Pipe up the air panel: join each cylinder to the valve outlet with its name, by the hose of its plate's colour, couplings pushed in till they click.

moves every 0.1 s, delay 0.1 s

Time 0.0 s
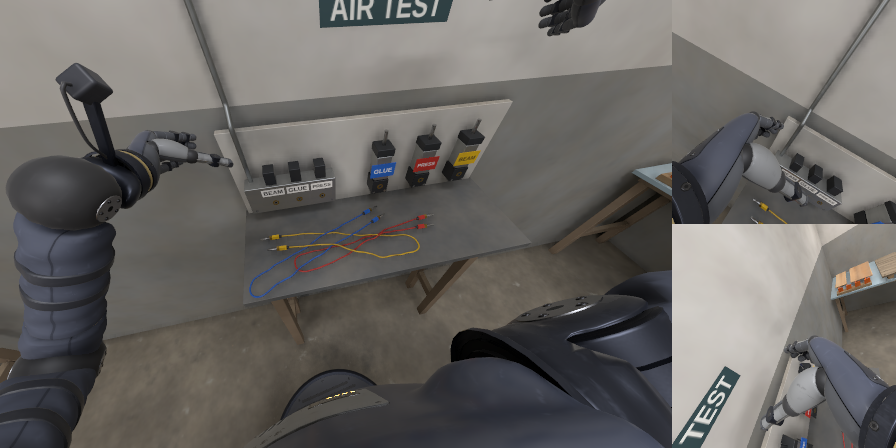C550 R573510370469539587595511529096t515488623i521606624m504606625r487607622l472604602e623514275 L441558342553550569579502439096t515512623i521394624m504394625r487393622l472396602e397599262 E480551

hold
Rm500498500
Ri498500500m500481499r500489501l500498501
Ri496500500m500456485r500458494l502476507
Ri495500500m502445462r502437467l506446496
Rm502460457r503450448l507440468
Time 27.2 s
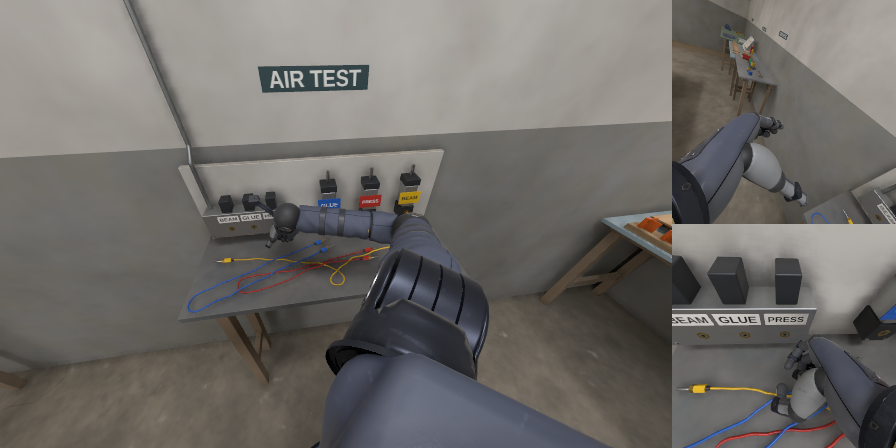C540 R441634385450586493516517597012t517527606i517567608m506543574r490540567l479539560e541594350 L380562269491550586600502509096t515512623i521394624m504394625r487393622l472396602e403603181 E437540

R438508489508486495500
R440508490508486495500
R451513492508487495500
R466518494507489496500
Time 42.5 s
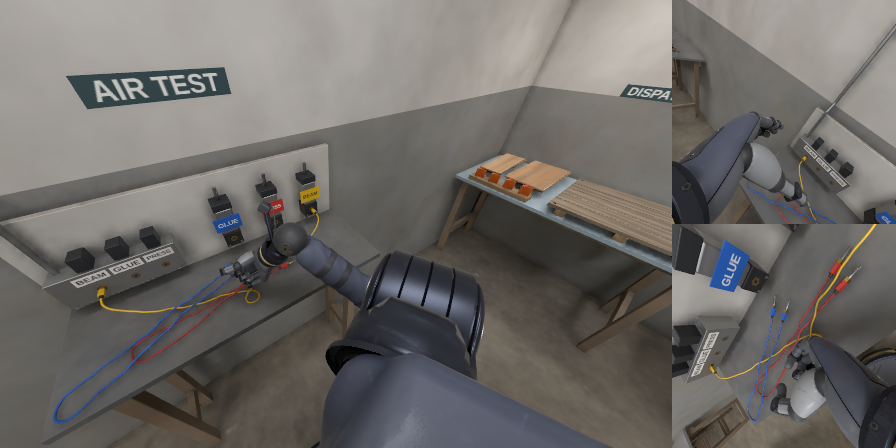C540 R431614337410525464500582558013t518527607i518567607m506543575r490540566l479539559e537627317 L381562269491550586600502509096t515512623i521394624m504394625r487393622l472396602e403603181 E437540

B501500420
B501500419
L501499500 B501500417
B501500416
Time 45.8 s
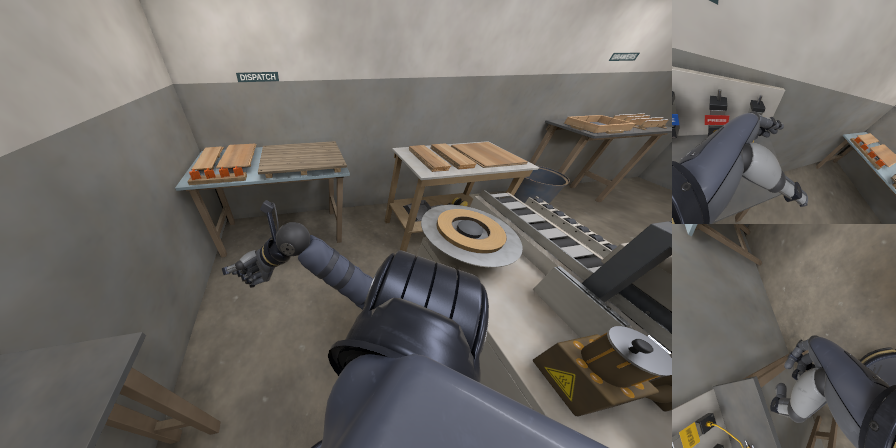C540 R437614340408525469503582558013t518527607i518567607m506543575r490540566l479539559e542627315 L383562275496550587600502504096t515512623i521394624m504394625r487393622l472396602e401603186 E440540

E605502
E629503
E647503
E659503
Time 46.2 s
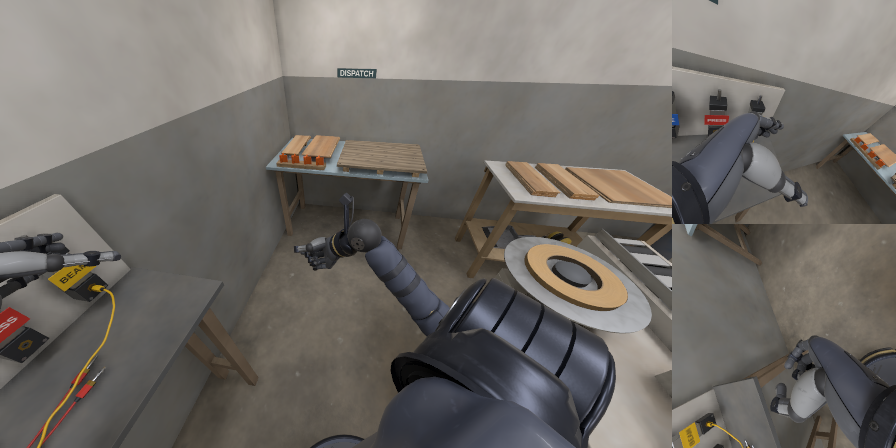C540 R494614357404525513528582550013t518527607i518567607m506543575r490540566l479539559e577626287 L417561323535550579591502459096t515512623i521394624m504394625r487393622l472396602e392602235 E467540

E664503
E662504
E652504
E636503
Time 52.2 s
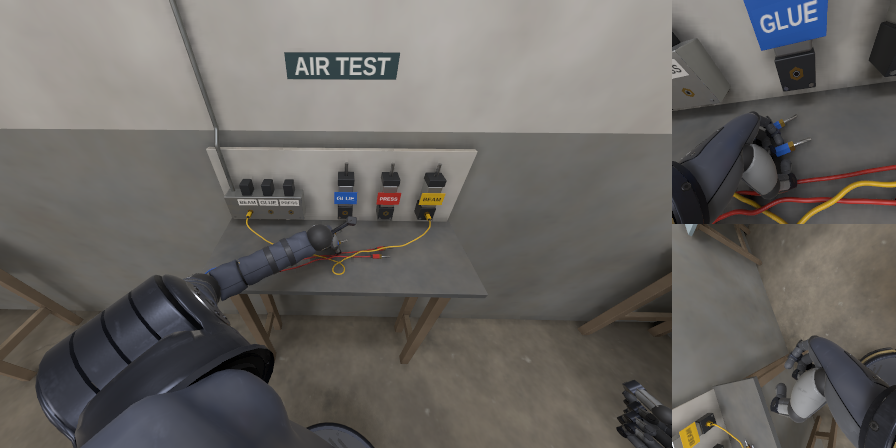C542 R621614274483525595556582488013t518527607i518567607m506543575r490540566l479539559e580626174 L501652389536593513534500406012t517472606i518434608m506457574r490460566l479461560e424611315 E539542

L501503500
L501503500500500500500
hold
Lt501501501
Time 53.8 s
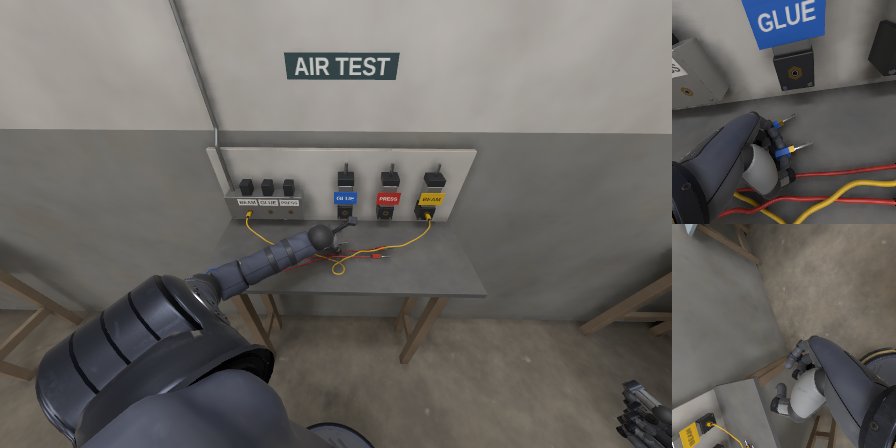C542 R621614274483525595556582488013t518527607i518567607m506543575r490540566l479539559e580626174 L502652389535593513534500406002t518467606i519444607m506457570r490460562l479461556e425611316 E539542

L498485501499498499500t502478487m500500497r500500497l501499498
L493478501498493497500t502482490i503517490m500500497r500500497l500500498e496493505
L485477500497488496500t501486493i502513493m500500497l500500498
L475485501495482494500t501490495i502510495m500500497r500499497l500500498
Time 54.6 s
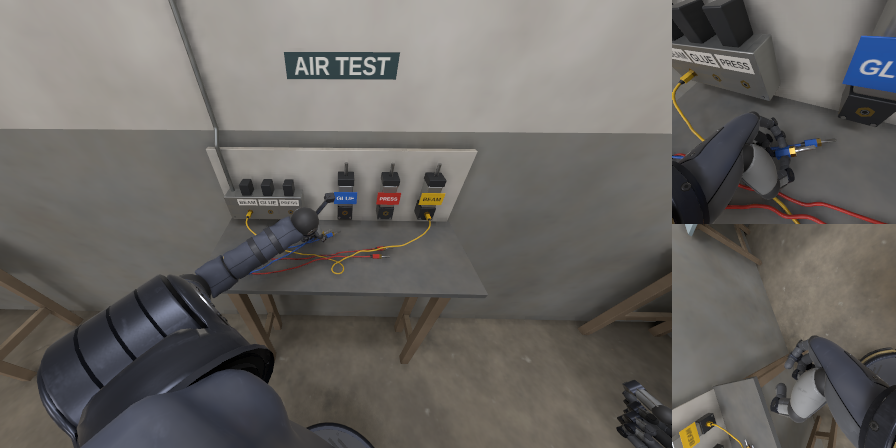C542 R621614274483525595556582488013t518527607i518567607m506543575r490540566l479539559e580626174 L482641390543588518570480432002t517466607i523444607m506456563r490459557l478459552e418609312 E539542

L450488503494476492500m500499499r500499499e484495490
L448487504494476492500t503486492i496512493m500499500r500498499e485495491
L448487504493476492500t505484490i496513492e489497492
L450489502493476492500t505482489i497516490
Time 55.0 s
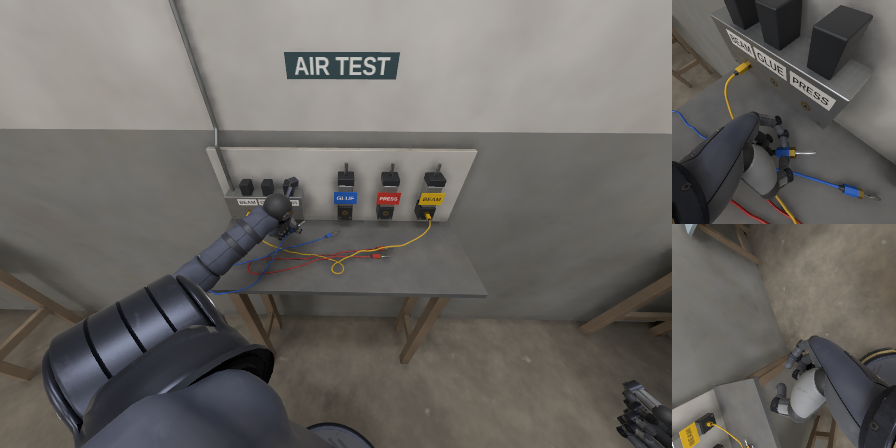C542 R621614274483525595556582488013t518527607i518567607m506543575r490540566l479539559e580626174 L459635392546585527586464464002t516466607i522443607m506455563r490457556l478458551e412607308 E539542

L454490501493477492500t505480487i501518488
L464492502494480493500t504478485i503520486
L475495505495483495500
L487499508497488497500t503479487i504519488
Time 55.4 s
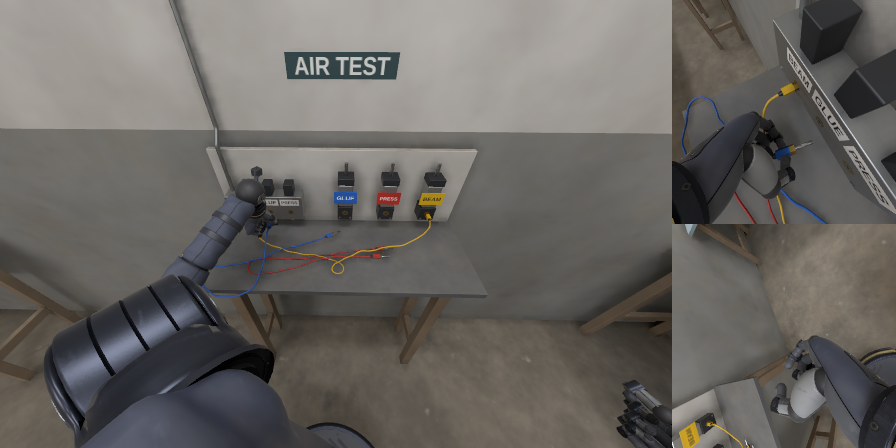C542 R621614274483525595556582488013t518527607i518567607m506543575r490540566l479539559e580626174 L443631394546582533588452495002t519466606i519443607m506455563r490457556l478458551e412608308 E539542

L495501509498492498500t502484491i503515491m500500499r500499499l500499499
L499501506499496499500t501488494i502511494m500499498
Lt501490494i502510495m500500499
hold
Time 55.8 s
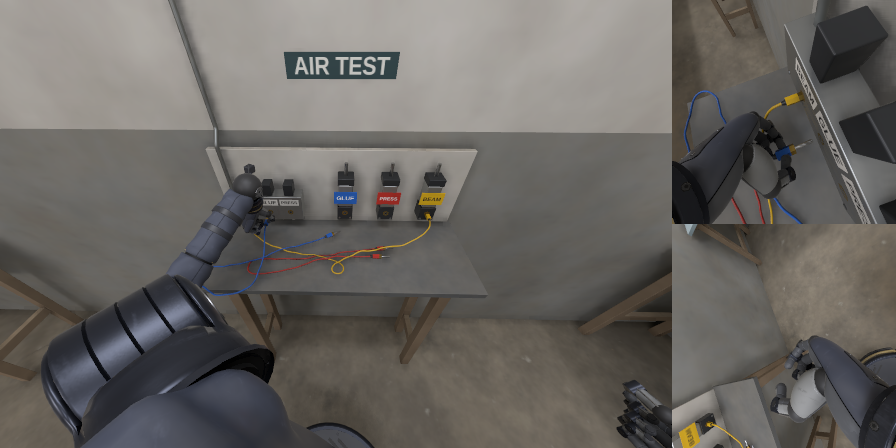C542 R621614274483525595556582488013t518527607i518567607m506543575r490540566l479539559e580626174 L441632396546582535587450503003t519467607i519443608m506454561r490456555l478457550e414608310 E539542

L500499500500500500500m500501501l500501501
hold
L500500502500502500500
L500500505500504500500
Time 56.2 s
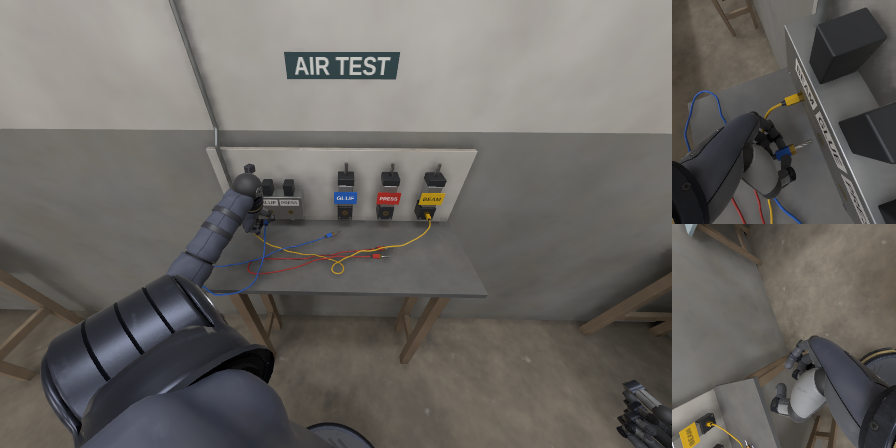C542 R621614274483525595556582488013t518527607i518567607m506543575r490540566l479539559e580626174 L441632397546582535587450502002t519467607i519443608m506455562r490456555l477458551e414607310 E539542

L500500506500504499500
L499500505
L500500505500501500500
L500500505
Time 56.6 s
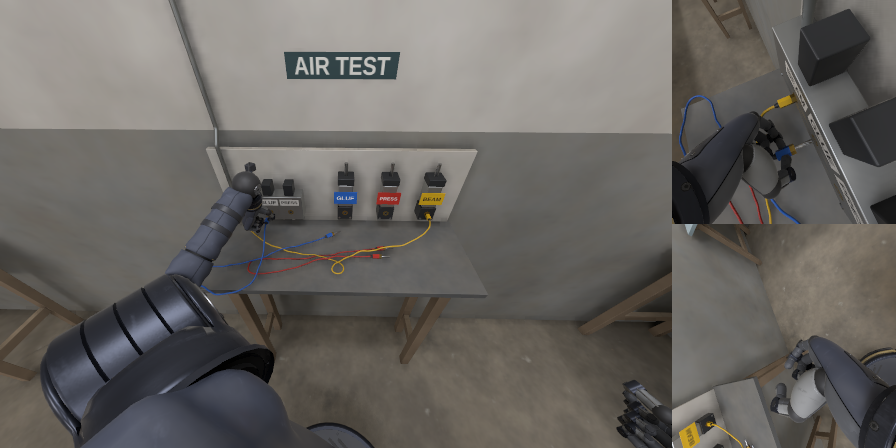C542 R621614274483525595556582488013t518527607i518567607m506543575r490540566l479539559e580626174 L441632399548581533586450499002t519467607i519443608m506455562r490456555l477458551e414606312 E539542

L500500505
L501500505
L500500505
L500500504
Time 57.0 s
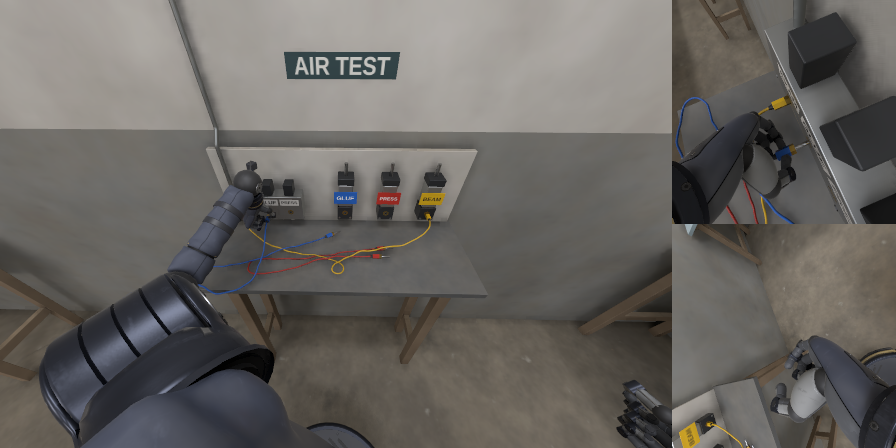C542 R621614274483525595556582488013t518527607i518567607m506543575r490540566l479539559e580626174 L441632402548582533586450499002t519467607i519443608m506455562r490456555l477458551e415606313 E539542

L500499503
Lt500488494i502511494r500501501l501500500e497497501
L500500501t501486492i503513492
Lt501484491i503515491
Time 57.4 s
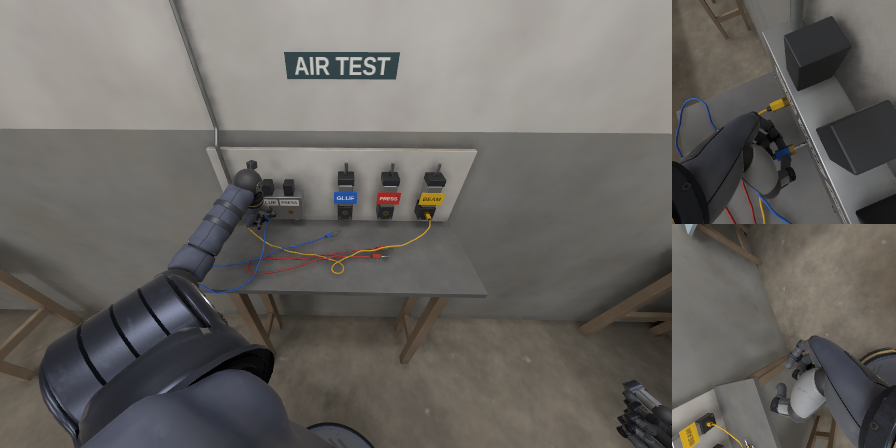C542 R621613274483525595556582488013t518527607i518567607m506543575r490540566l479539559e580626174 L441631402548581533586450499002t518467607i519443607m506455562r490457556l478458551e414605314 E539542

Lt502479487i504519487
L501499502t503476484i505522485
L501499504t503475483i505523483
L501499506
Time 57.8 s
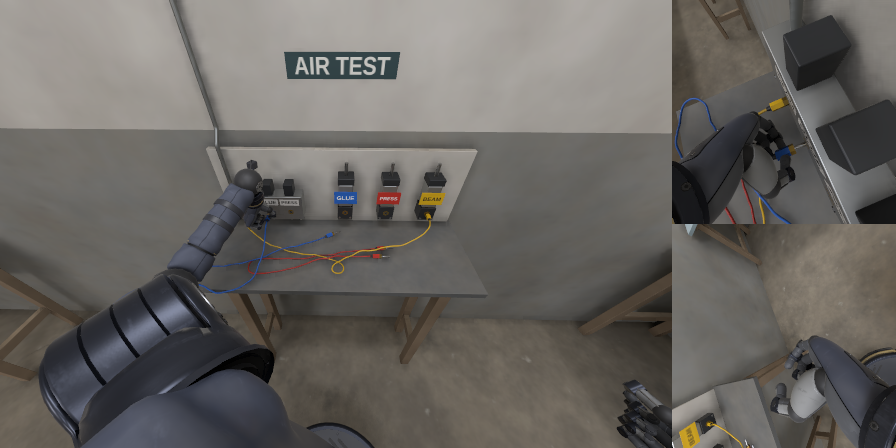C542 R621613274483525595556582488013t518527607i518567607m506543575r490540566l479539559e580626174 L442631403548582533586450499002t518466606i519443607m506455562r490457556l478458551e415605315 E539542

L502499508
L502499509
L502499509
L502499508
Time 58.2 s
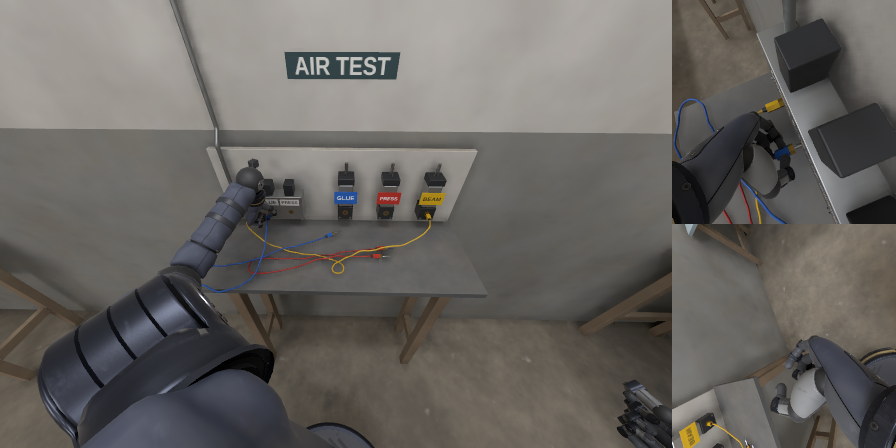C542 R621613274483525595556582488013t518527607i518567607m506543575r490540566l479539559e580626174 L442632405548582532587450499001t518465606i519443608m506455562r490457556l478458551e416604316 E539542

L502498509
L502498510
L502499512
L502499513501500500500
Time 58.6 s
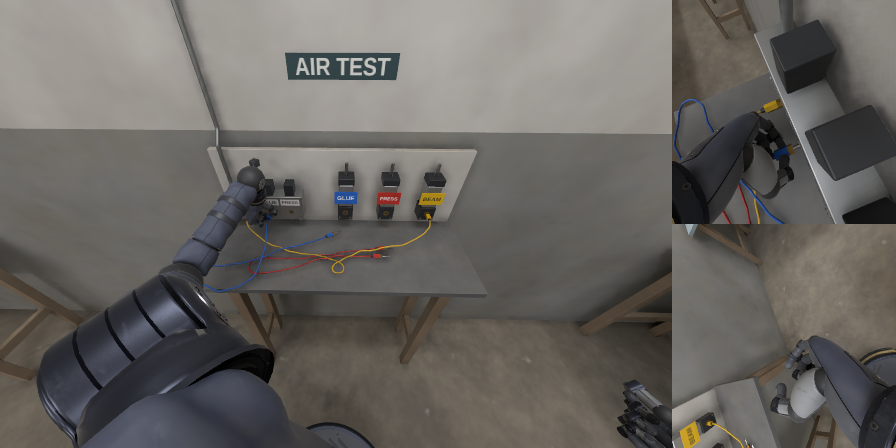C542 R621613274483525595556582488013t518527607i518567607m506543575r490540566l479539559e580626175 L442632407547582533587450500001t516465605i518442608m506455562r490457556l478458551e417604318 E539542

L502499514
L501499515
L501499516502500499500
L501499514
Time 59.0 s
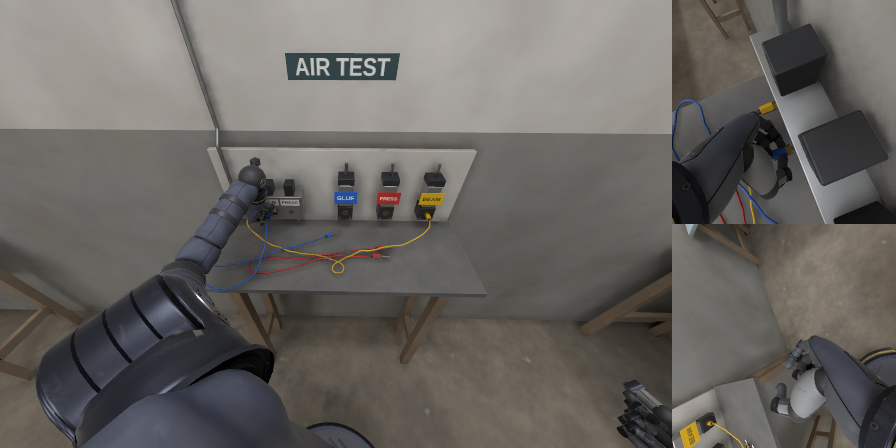C542 R621613274483525595556582488013t518527607i518567607m506543575r490540566l479539559e580626175 L442632409548581534586450500000t515464605i518442608m506455562r490457556l478458551e418603319 E539542

L502499511
hold
hold
hold
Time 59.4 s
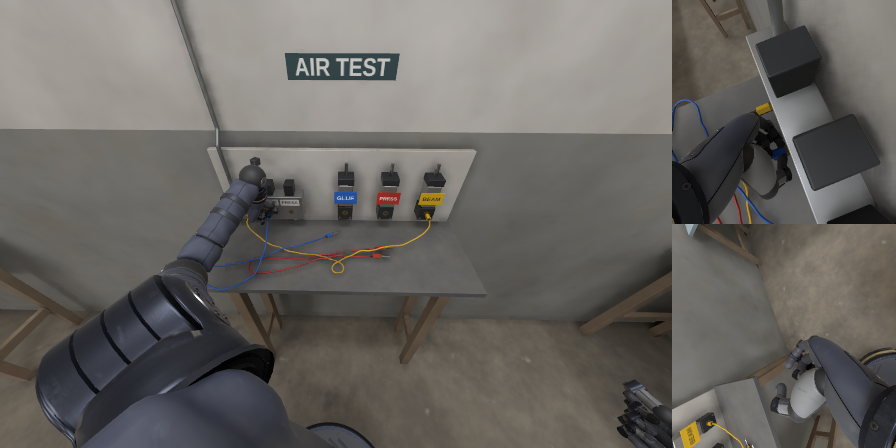C541 R621613274483525595556582488013t518527607i518567607m506543575r490540566l479539559e580626175 L442632410548581534586449500000t515464605i518442608m506455562r490457556l478458551e418603320 E539542

L500499504t503488493i503514492
L500499499t501500500i500501500
L499499497t500501500i500499500
L499499497t500503501i500499500
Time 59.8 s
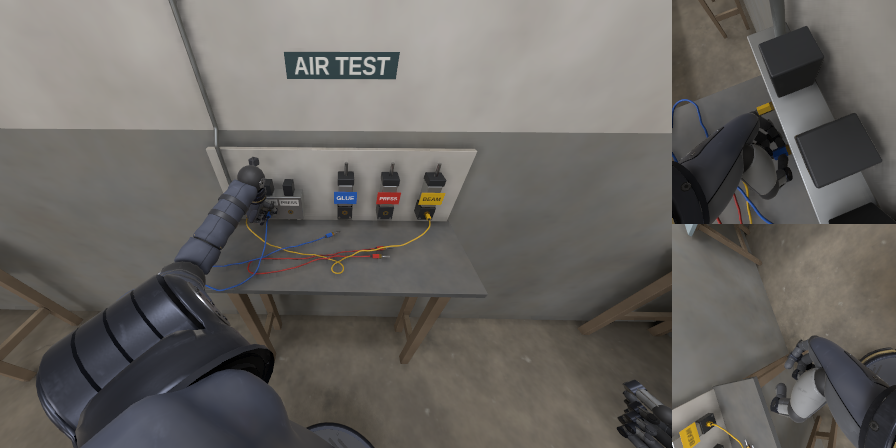C542 R621613274483525595556582488013t518527607i518567607m506543575r490540566l479539559e580626174 L442631407548581535586449499003t515465606i518440609m506455562r490457556l478458551e417603317 E539542

Lt500504499i500498499
R500500500 L499499498500500500500t499508499i499493499m500501503r500501502l500501501
Lt501506500i499493499m500502507r500503503l501503503
Lt502503501m500501509r500502506l501502505
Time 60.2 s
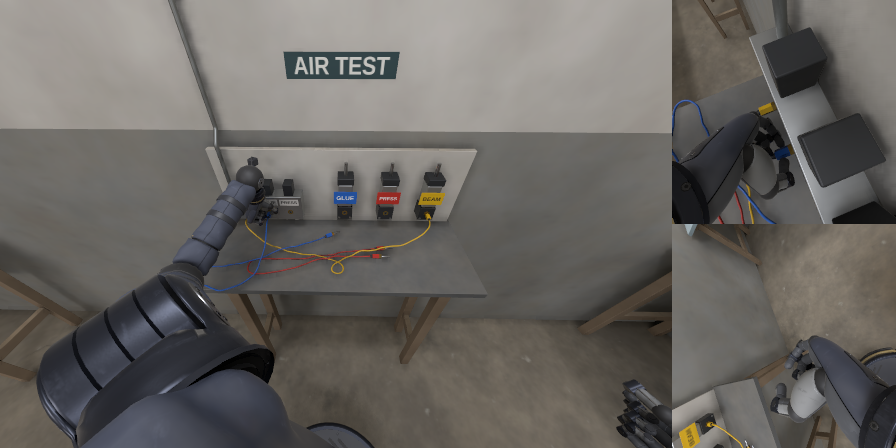C542 R621613274483525595556582488013t518527607i518567607m506543575r490540566l479539559e580626174 L441631407548581535586449499012t515473605i517434608m506457565r490459558l478460552e416604317 E539542

R500500499 L500499499i500499500r500501504
L497493490500502501500i500501500m500499505l500500502
L497486482501505502500r500500502l500500502
L514484481504511503500m500500502
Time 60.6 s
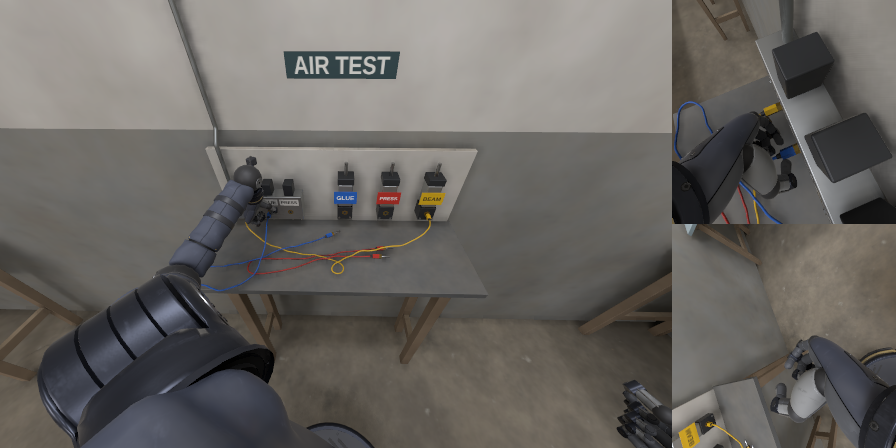C542 R621614274483525595556582488013t518527607i518567607m506543575r490540566l479539559e580626174 L441628403548581533587451496013t517473606i517433608m506456573r490460562l478461556e414604314 E539542

L536486484505518505500r500500502
L552494490506522506500r500500502l500500502e502498503
L558500495507523506500r500500502
L559505495507524506500r500500502
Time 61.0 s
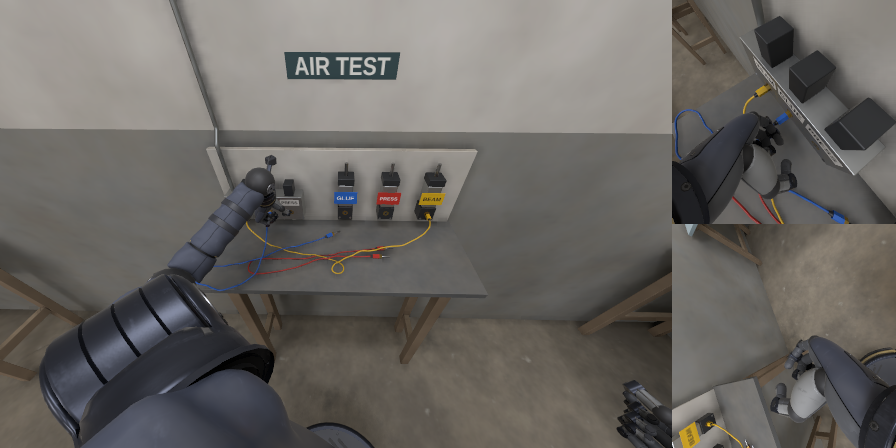C542 R621614274483525595556582488013t518527607i518567607m506543575r490540566l479539559e580626174 L461625398550583526585460465013t517473606i517433608m506457574r490460565l478461559e414604315 E539542

L559508494507524507500l501500501
L558510492507524507500
L558511491506524506500
L558511491506524506500
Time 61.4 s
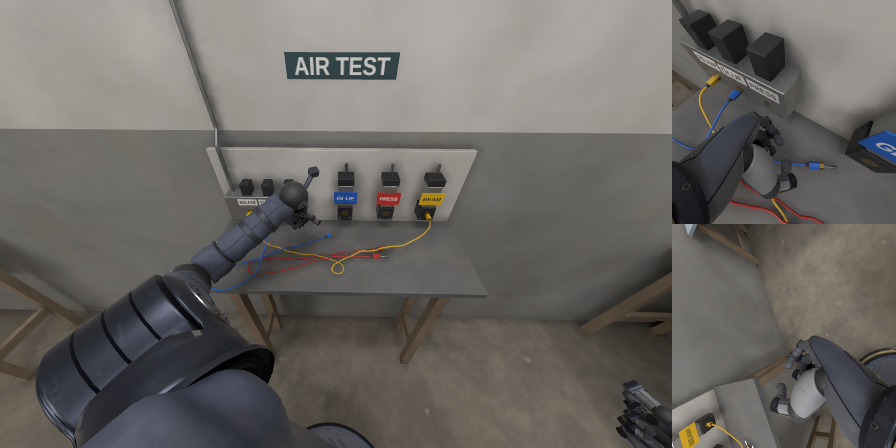C542 R621614274483525595556582488013t518527607i518567607m506543575r490540566l479539559e580626174 L487630394548586516569474433013t517473606i517433608m506457574r490460566l479461559e422606319 E539542

L557511492507524506500e521505510
L557510491507524506500e523504511
L558509490507524506500
L558507491507524506500
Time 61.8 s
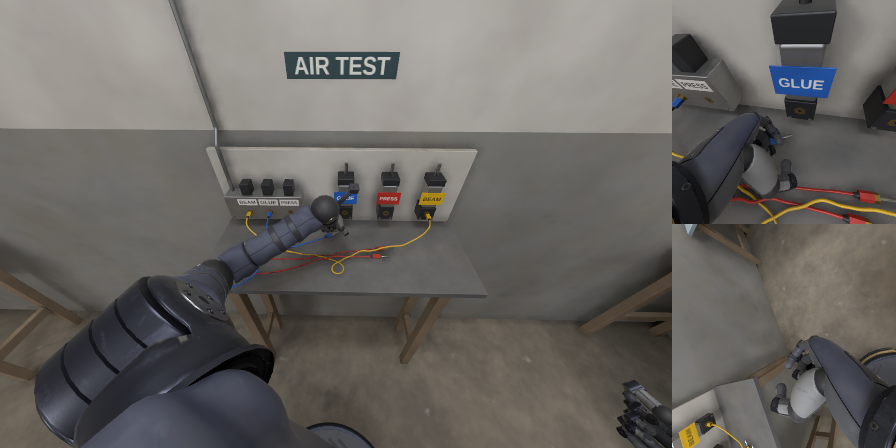C542 R621614274483525595556582488013t518527607i518567607m506543575r490540566l479539559e580626174 L513634389544589508541488410013t517473606i517433608m506457574r490460566l479461559e433608324 E539542

L556506491507523506500
L545512495506519505500
L532518499504515504500
L517519502503510502500
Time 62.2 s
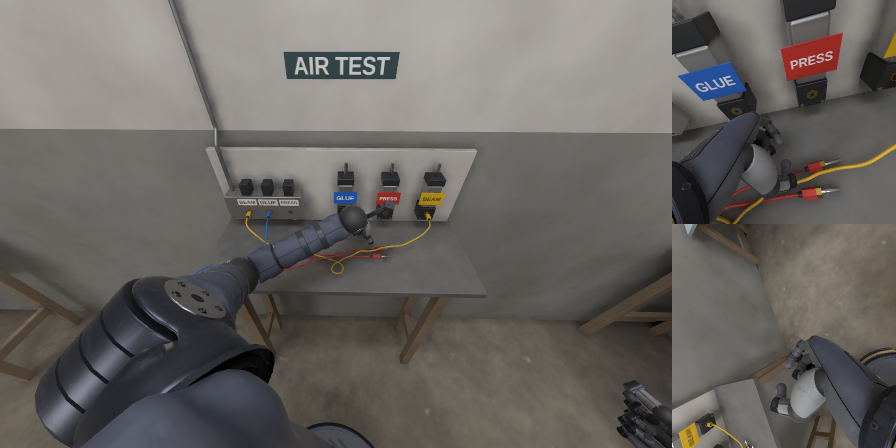C542 R621614274483525595556582488013t518527607i518567607m506543575r490540566l479539559e580626174 L532640387538593503513498401013t517473606i517433608m506457574r490460566l479461559e445610326 E539542

L506516504502505501500
L501510503
hold
hold
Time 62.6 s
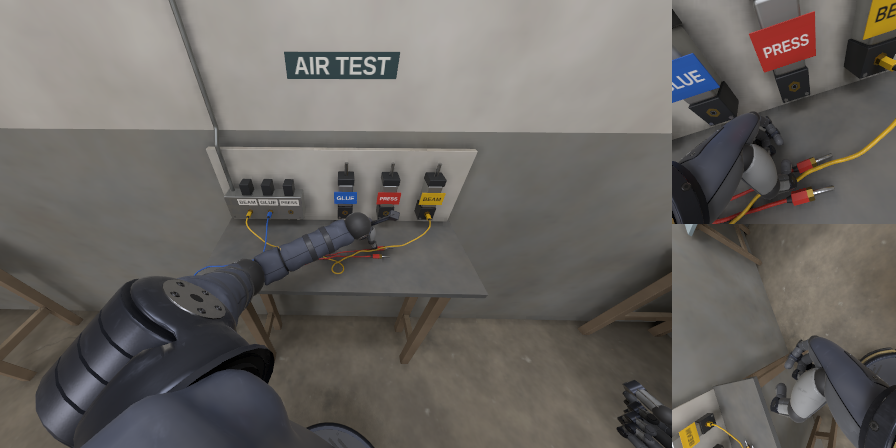C542 R621614274483525595556582488013t518527607i518567607m506543575r490540566l479539559e580626174 L535644388537593503508500400013t517473606i517433608m506457574r490460566l479461559e447611326 E539542

hold
L507502501500501500500
L514505501
L515507501500501499500
L511507500
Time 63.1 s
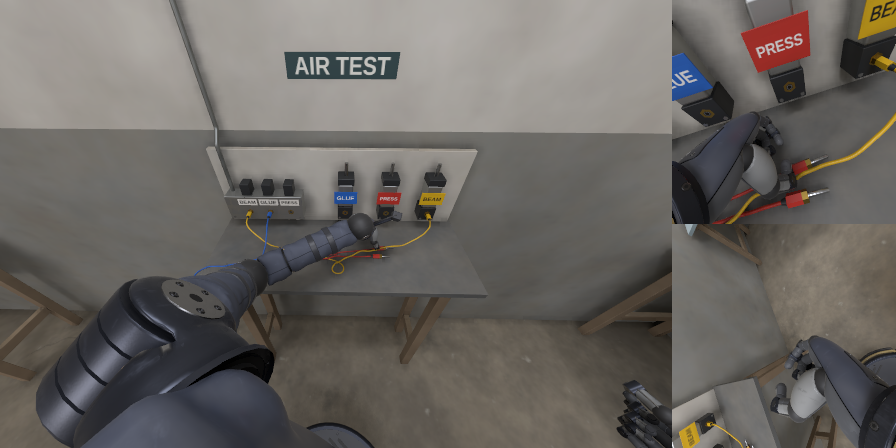C542 R621614274483525595556582488013t518527607i518567607m506543575r490540566l479539559e580626174 L539646388537593503507500400013t517473606i517433608m506457574r490460566l479461559e451612326 E539542

L506505496
L501502493
L500502491e496500499
L500503492
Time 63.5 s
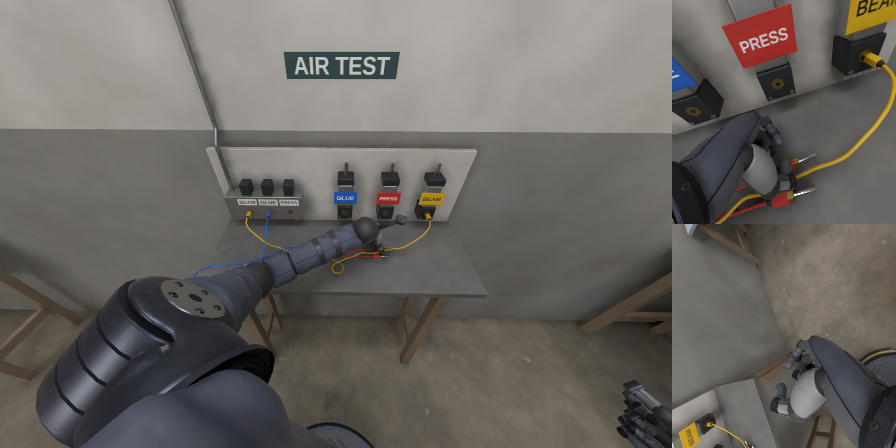C542 R621614274483525595556582488013t518527607i518567607m506543575r490540566l479539559e580626174 L541647386538593503507500400013t517473606i517433608m506457574r490460566l479461559e451613325 E539542

L500504495
L500504499
L500503504
L499503507
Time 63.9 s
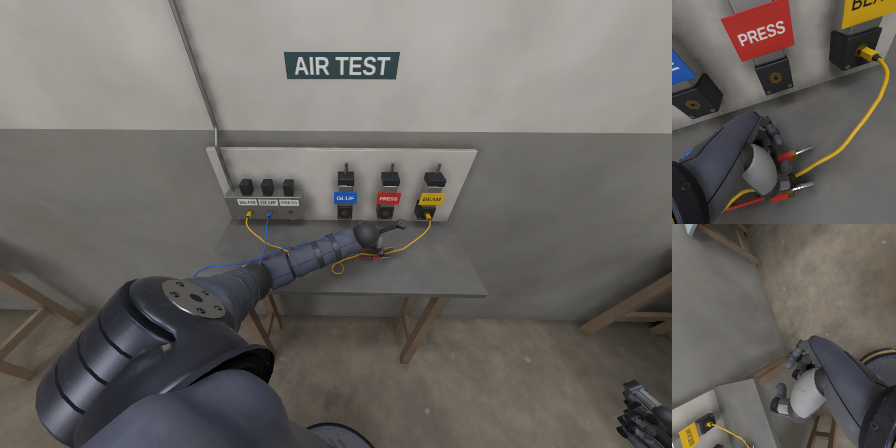C542 R621614274483525595556582488013t518527607i518567607m506543575r490540566l479539559e580626174 L541649385538593503507500400013t517473606i517433608m506457574r490460566l479461559e451613325 E539542

L499505508t500500501
L499506508
L500506507
L500505505
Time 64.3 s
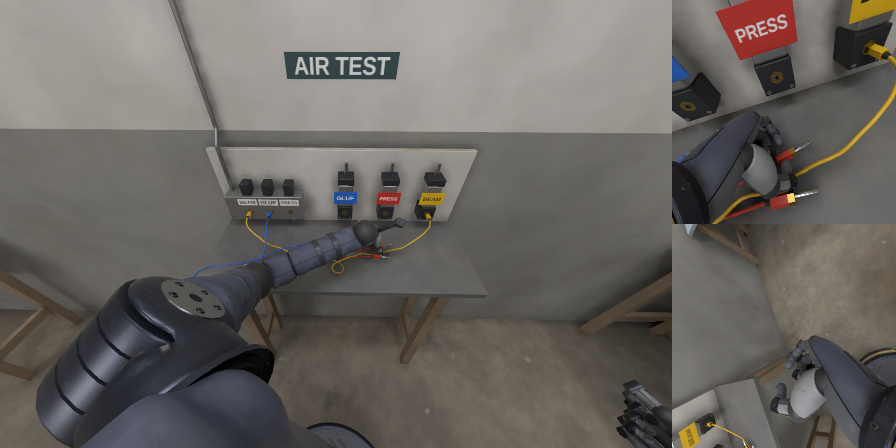C542 R621614274483525595556582488013t518527607i518567607m506543575r490540566l479539559e580626174 L540651388538593503507500400013t517473607i517433608m506457574r490460566l479461559e452613325 E539542

L500503502
hold
Lt499499500
hold
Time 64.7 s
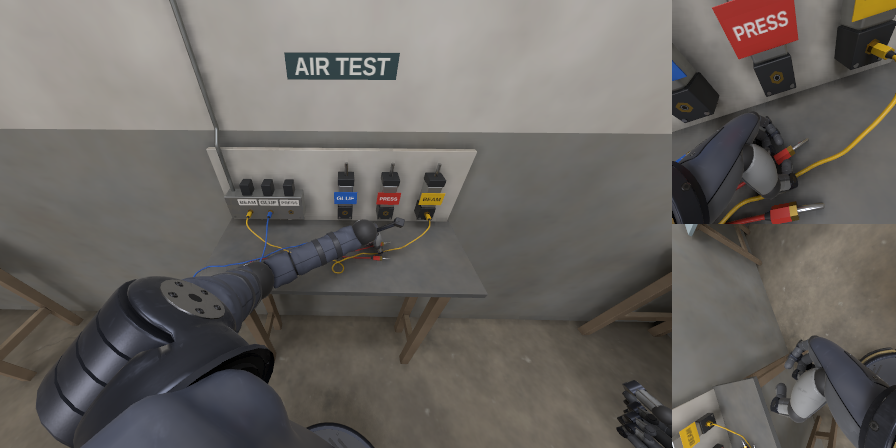C542 R621614274483525595556582488013t518527607i518567607m506543575r490540566l479539559e580626174 L541651389538593503507500400013t518473607i517433608m506457574r490460566l479461559e452613326 E539542

Lt500495500i501504500
Li501505500
L500504501i501505500
Li500505500
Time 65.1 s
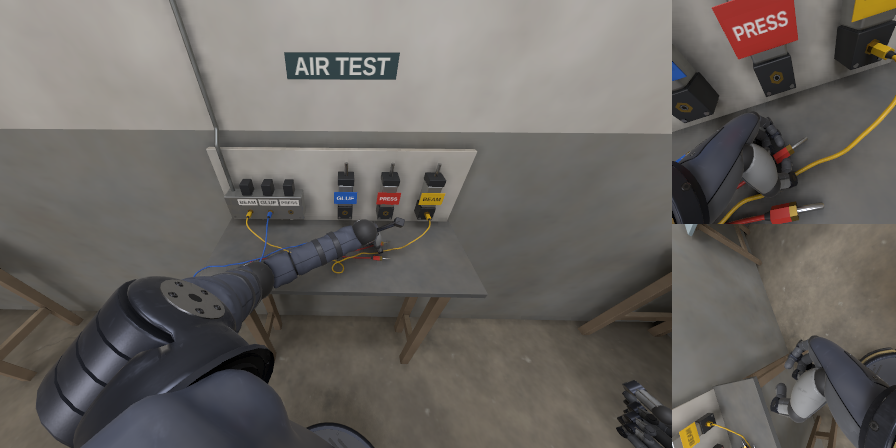C542 R621614274483525595556582488013t518527607i518567607m506543575r490540566l479539559e580626174 L541651389538592503507500400009t518471607i518438608m506457574r490460566l479461559e452613326 E539542

Lt499497500i500505500
Lt499497500i500505500
Lt500497498i501504498
Lt500487494i502512493m500500498r500500498l500500498
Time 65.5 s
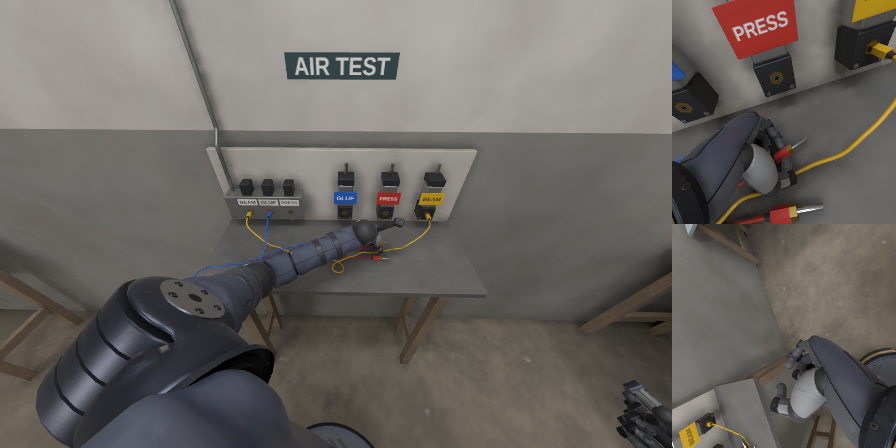C542 R621614274483525595556582488013t518527607i518567607m506543575r490540566l479539559e580626174 L541651390538592503507500400006t518470607i518442608m506457574r490460566l479461559e452613326 E539542

Lt501479488i504519487m500500497r500500497
Lt502477487i505520486m500500497l501500497
L499501500m500500497r500500497
L499493499i504520487m500500497r500500497l501499497
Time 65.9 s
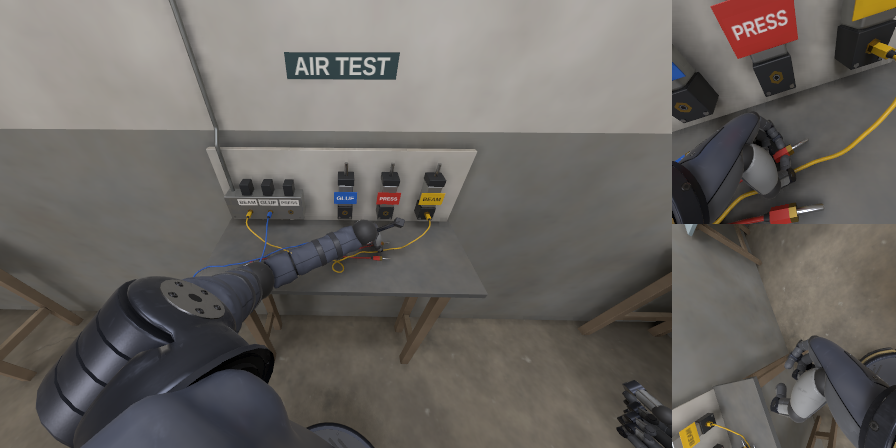C542 R621614274483525595556582488013t518527607i518567607m506543575r490540566l479539559e580626174 L541652389538593503507500400002t518467606i519443607m506456570r490460563l479461556e452613325 E539542

L498484499499498499500m500500497
L490477500498494497500t502482490i503517490m500500497r500500497l500500498
L479476500497489496500t502486492i502514492m500500497l500500498
L464483501495482495500t502490495i501511495m500500497r499499497l500500498
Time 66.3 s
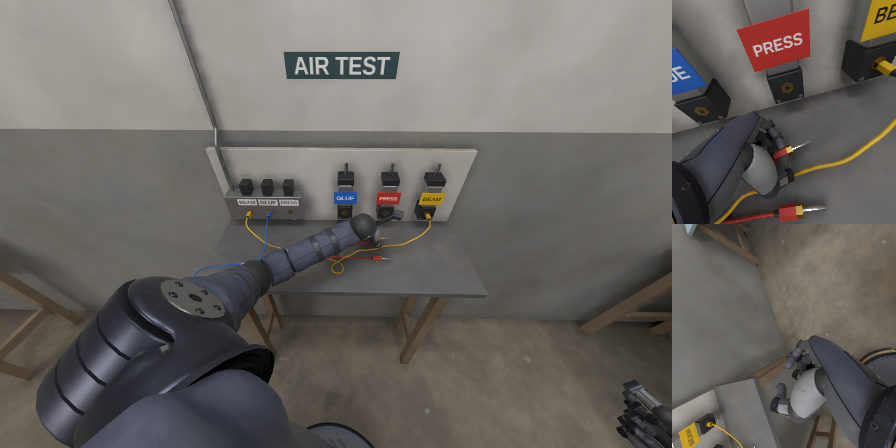C542 R621614274483525595556582488013t518527607i518567607m506543575r490540566l479539559e580626174 L536643389541591504516497401002t516466607i520443607m506456566r491460559l479460554e449612326 E539542

L453490502493478494500t502488494i501512494m500500497l500499498
L448493503493476493500t503486492i503514492m500499498r500499498e471499492
L447493504493476493500t503483490i503516491r500499498l500499499e471497492
L447492505493476494500t504481488i504518489m500499499r500499499e474497492
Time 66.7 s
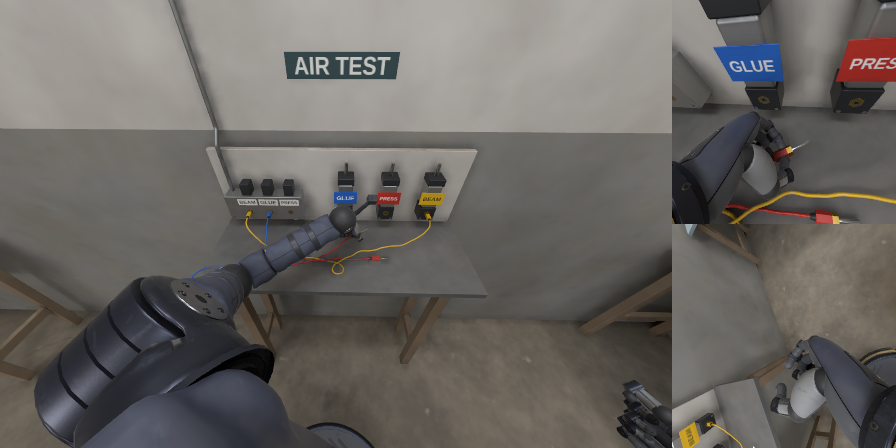C542 R621614274483525595556582488013t518527607i518567607m506543575r490540566l479539559e580626174 L514639391548587510549484414002t516467607i519443608m506456563r490459557l479459552e437612322 E539542

L447491505492476494500t504479486i505519487r499499499l500499499e476497491
L446491505492476493500t504477485i505521485r500498499e478497491
L446491504493476493500e479497490
L447492503493476494500r500499500e482497490
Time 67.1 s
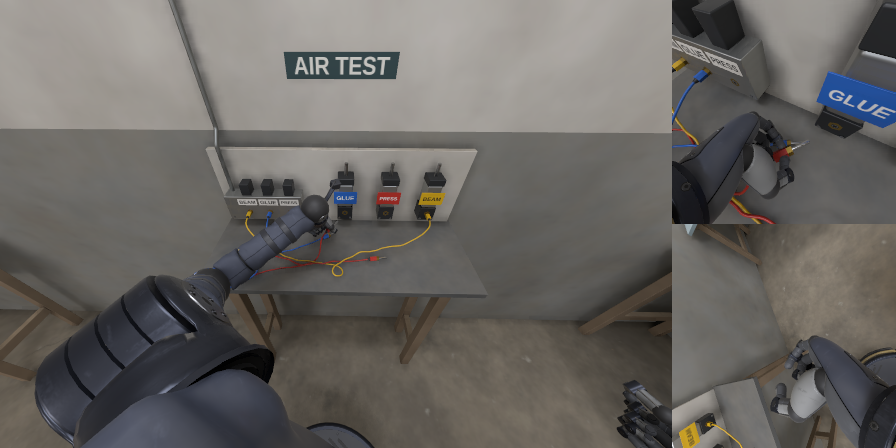C542 R621614274483525595556582488013t518527607i518567607m506543575r490540566l479539559e580626174 L490635393552583519573468440002t517466607i519443607m506455563r490457556l478458551e426610317 E539542

L448492502493476494500e484497491
R500500500 L449494500493475494500t503480487i504519487
L451495498493476494500t503482489i504518489
L461497500494480495500t503480487i504519487
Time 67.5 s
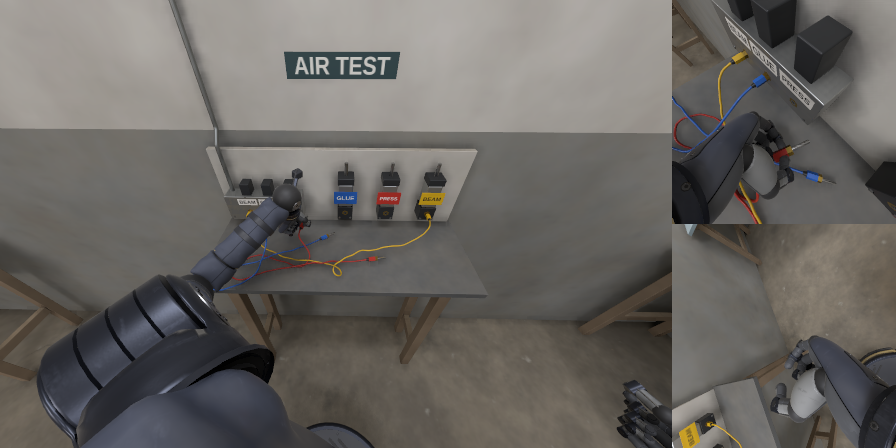C542 R621613274483525595556582488013t518527607i518567607m506543575r490540566l479539559e580626174 L468631394551581530586456474002t516466607i519443608m506455563r490457556l478458551e420610313 E539542

L473500503495483496500t504478485i505521485
L486501507496487497500t504479487i505520487
L496501508497492498500t503484490i503516490m500499499r500500499
L501501505499496499500t502488493i502512493r500499498l500499499
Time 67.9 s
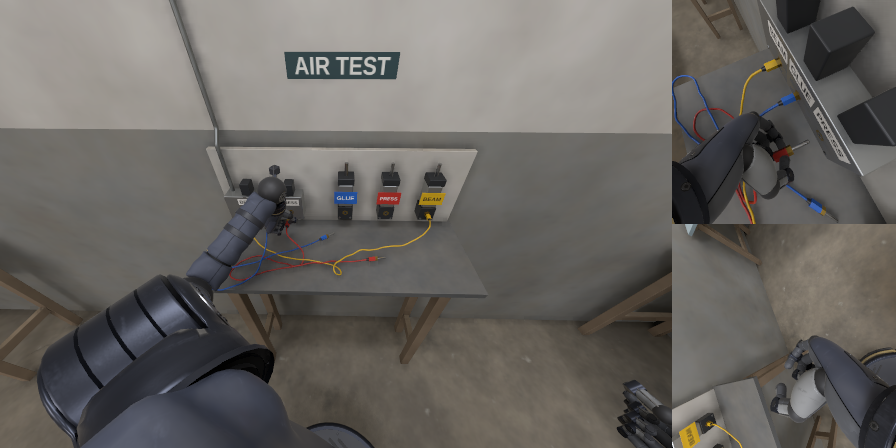C542 R621613274483525595556582488013t518527607i518567607m506543575r490540566l479539559e580626174 L460632396549580535586450495002t517466607i519443608m506455562r490457556l478458551e422611314 E539542

Lt502490494i502511494r500500499
hold
Lm500501501l500500501
hold
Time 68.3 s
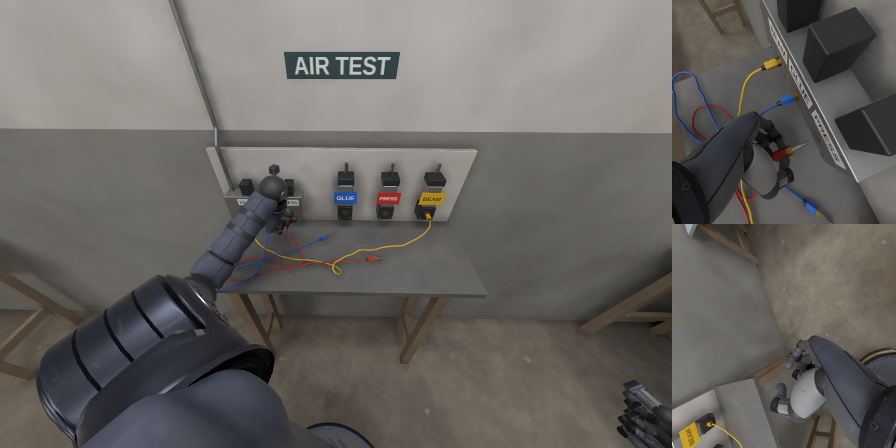C542 R621613274483525595556582488013t518527607i518567607m506543575r490540566l479539559e580626174 L460632397549580535586450496003t517467607i518443608m506454562r490457555l478457550e422611314 E539542

hold
hold
L499500502500502500500
L498499505500503501500
L499499506500502501500
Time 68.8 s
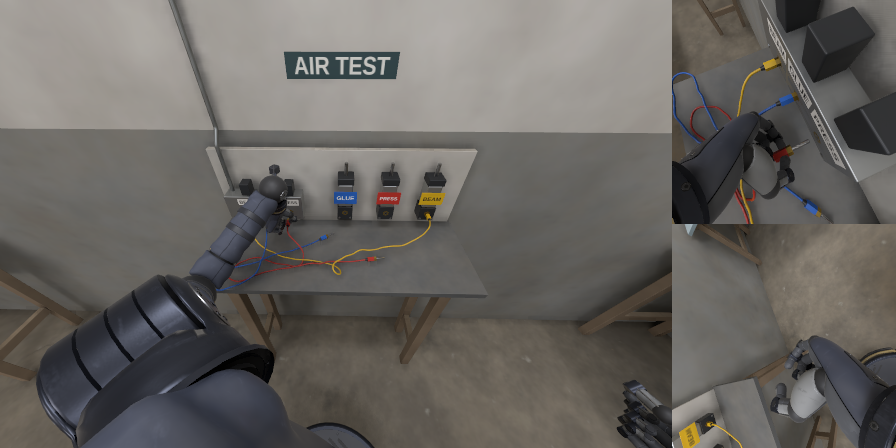C542 R621613274483525595556582488013t518527607i518567607m506543575r490540566l479539559e580626174 L460632397549580534586450494003t517467607i519443608m506455563r490457555l478457551e422610315 E539542

L500499506500502500500
L500500506
L500500505
L500500505
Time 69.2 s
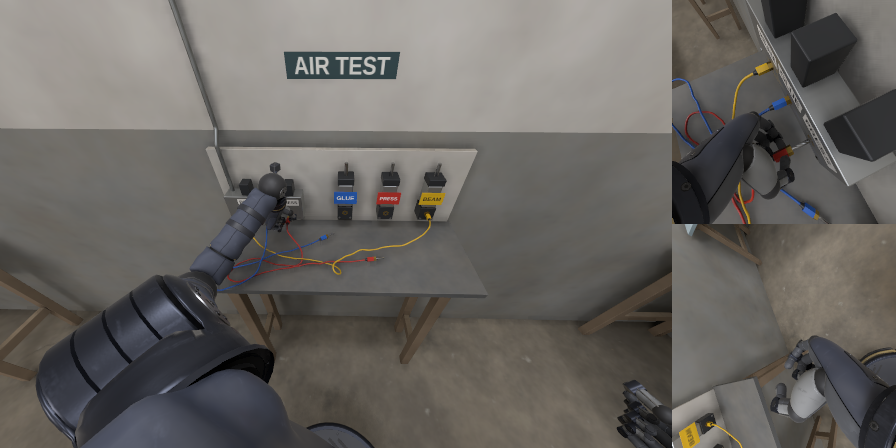C542 R621613274483525595556582488013t518527607i518567607m506543575r490540566l479539559e580626174 L460632400549580533586450492003t517467607i519443608m506455563r490457555l478457551e423609316 E539542

L500499505
L500499506
L500500506
hold
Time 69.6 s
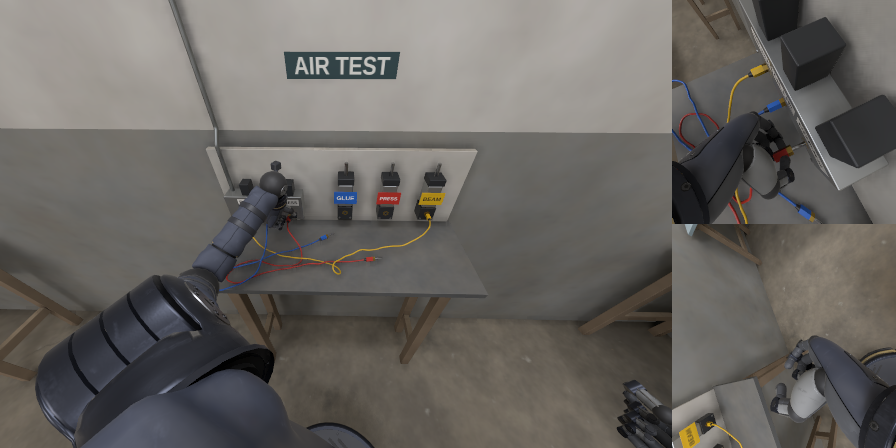C542 R621613274483525595556582488013t518527607i518567607m506543575r490540566l479539559e580626174 L460632403549580533586450492003t516467607i519443608m506455563r490457555l478457551e424608318 E539542

Lt502488494i502512494r500500501l501501500
Lt503486492i503514492
Lt503483490i503516490
L500499502t504480488i504519488
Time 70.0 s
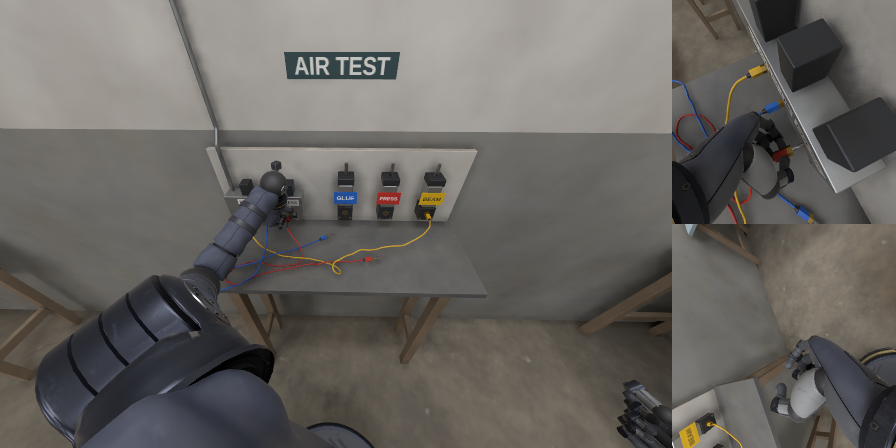C542 R621613274483525595556582488013t518527607i518567607m506543575r490540566l479539559e580626174 L460632403549580533586450492003t516467607i519443608m506455563r490457556l478458551e424608318 E539542

L500499503t504476484i505523484
L501499504t505474482i506524482
L502499506
L502499508
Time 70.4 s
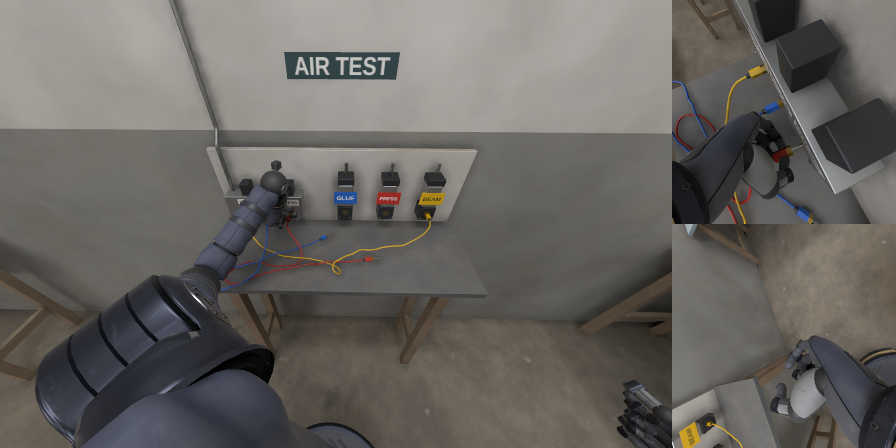C542 R621613274483525595556582488013t518527607i518567607m506543575r490540566l479539559e580626174 L460632404549580533586450492002t516466606i518443608m506455563r490457556l478458551e424608319 E539542

L502499509
L502499508
L502498508
L502498510
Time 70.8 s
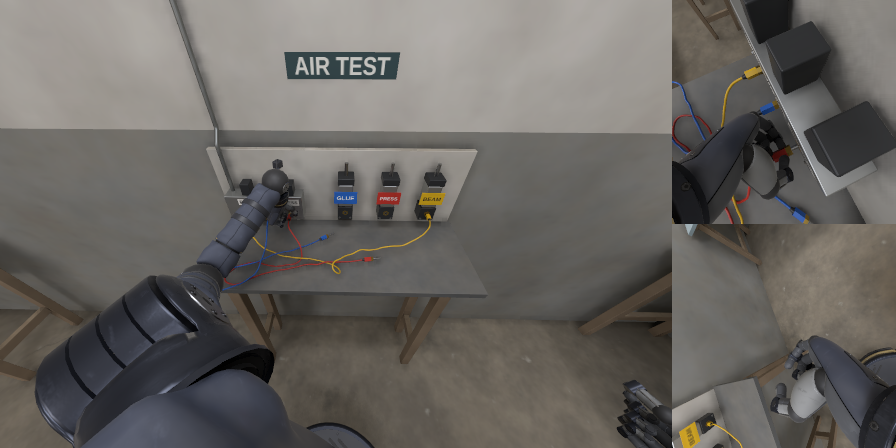C542 R621613274483525595556582488013t518527607i518567607m506543575r490540566l479539559e580626175 L461632406549581533586450493001t516465606i518443608m506455563r490457556l478458551e426608321 E539542

L502499512
L502499513
L502499514
L501500514501500500500
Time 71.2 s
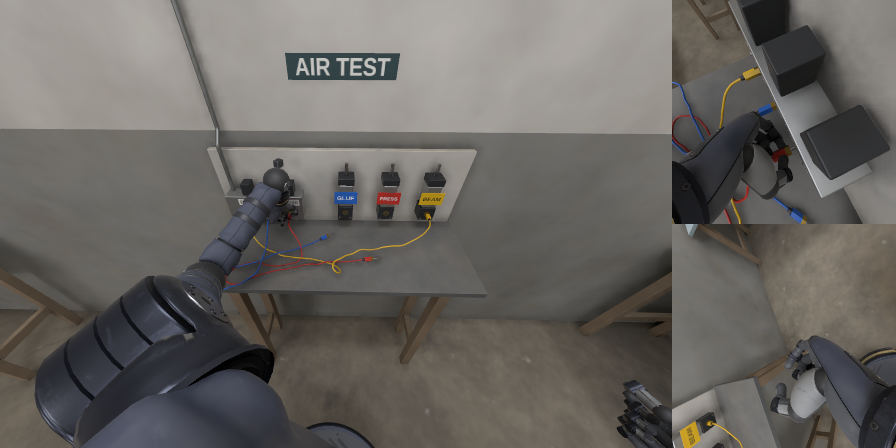C542 R621613274483525595556582488013t518527607i518567607m506543575r490540566l479539559e580626175 L461632408549580533586450493001t515465606i518443608m506455563r490457556l478458551e427607322 E539542

L501499512
L501499512502500499500
L501499513
hold
